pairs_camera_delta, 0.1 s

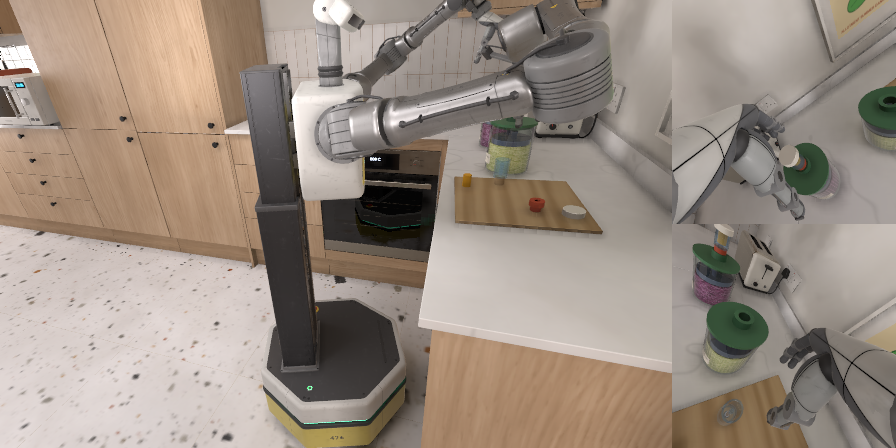R 500 -269 908, 7 88 47, 90 -25 34, 72, tips 11 7 134, 26 95 135, 7 95 135, -11 43 71. L 546 -561 1201, 6 88 47, -95 -10 30, 104, tips 9 10 133, 25 -112 135, 6 -113 135, -11 -113 131. Base. Camera 1311, -6 -88 -47

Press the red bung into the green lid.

R: position x=-7 y=+44 z=-31 rotation rx=-0.3 ry=+2.0 rz=+1.5 grip=+1 thumb thumb_x=+0 thumb_y=+0 thumb_z=+0 index index_x=+0 index_y=+0 index_z=+0 middle middle_x=+0 middle_y=+0 middle_z=+0 ring ring_x=+0 ring_y=+1 ring_z=+0 | L: position x=+0 y=+0 z=+0 rotation rx=+0.1 ry=+0.0 rz=+0.0 | base forward=+0 left=+0 turn_left=+0.0
